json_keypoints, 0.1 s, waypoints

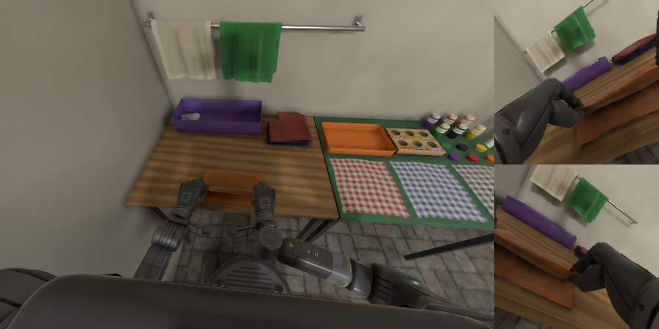R 390 1 832, 62 13 -77, 78 1 63, 0, tips 15 37 125, 22 51 126, 4 52 126, -13 47 122, -28 49 109. L 385 199 834, 63 -12 -77, -78 -1 -63, 1, tips 16 -36 125, 22 -53 126, 6 -52 126, -13 -47 122, -28 -49 109. Base. Head 5 52. Camera 71 7 1419, 60 5 -80, 9 -100 0
{"right": {"points": [315.0, -14.5, 924.9, 381.9, 1.3, 826.0, 397.4, 1.4, 838.6], "thumb": [15.3, 36.7, 124.6], "index": [21.5, 51.0, 125.9], "middle": [3.7, 51.8, 126.3], "ring": [-13.0, 46.8, 121.8], "little": [-27.6, 49.1, 109.4]}, "left": {"points": [310.0, 213.1, 925.9, 377.0, 198.7, 826.9, 393.5, 198.9, 840.2], "thumb": [15.9, -36.0, 124.7], "index": [21.7, -52.8, 126.4], "middle": [5.7, -51.6, 125.7], "ring": [-12.8, -46.9, 121.8], "little": [-27.5, -49.4, 108.8]}, "base": [0.0, 0.0, 0.000], "head": [0.087, 0.906]}

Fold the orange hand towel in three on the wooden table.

{"right": {"points": [297.7, -15.1, 905.0, 366.3, 0.8, 807.3, 381.7, 0.9, 820.2], "thumb": [19.2, 72.4, 106.7], "index": [18.1, 29.3, 115.6], "middle": [5.3, 39.9, 119.8], "ring": [-13.0, 47.6, 121.7], "little": [-27.7, 49.4, 109.4]}, "left": {"points": [292.7, 212.3, 905.6, 362.6, 198.1, 808.6, 377.8, 198.3, 821.6], "thumb": [20.0, -72.6, 106.4], "index": [18.5, -28.8, 115.1], "middle": [4.7, -41.9, 120.3], "ring": [-12.8, -46.8, 121.7], "little": [-27.7, -49.7, 108.8]}, "base": [0.7, 0.1, 0.000], "head": [0.095, 0.889]}
